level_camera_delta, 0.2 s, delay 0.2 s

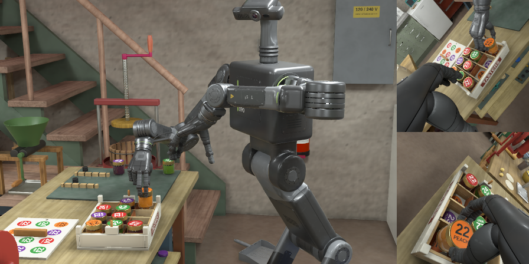R -194 631 1794, -1 100 0, -11 0 -99, 44, tips 15 16 124, 24 75 125, 6 76 125, -11 42 56, -22 42 51. L -22 448 1563, 0 100 0, 87 0 -49, 96, tips 15 12 123, 21 -106 124, 4 -106 125, -13 -107 122, -28 -104 102. Base. Camera 740, 0 23 97, 100 2 0

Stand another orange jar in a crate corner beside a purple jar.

R500538500500500500485t502526494i498486497m500486496r500500500l501499501 L500500500
